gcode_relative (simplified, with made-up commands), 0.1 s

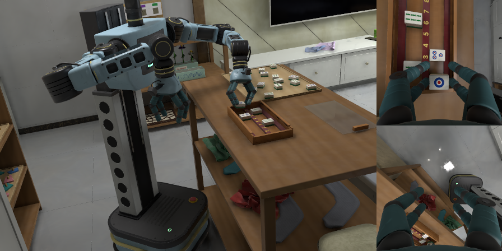R 373 -329 188, 0 0 -100, -100 -1 0, 56, tips 19 -36 131, 19 36 131, -19 36 131, -19 -36 131. L 440 103 68, 14 -42 -89, -75 -63 18, 33, tips 19 24 131, 19 -25 131, -19 -26 131, -19 26 131. Base. Camera 963 -1230 648, -46 78 -42, 88 46 -11

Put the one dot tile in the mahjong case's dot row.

T2 G91 G1 X-0.4 Y0.1 Z-4.4 A0.0 B0.0 C0.0 S33.0
T2 M100 (middle) 0.0 1.0 0.0
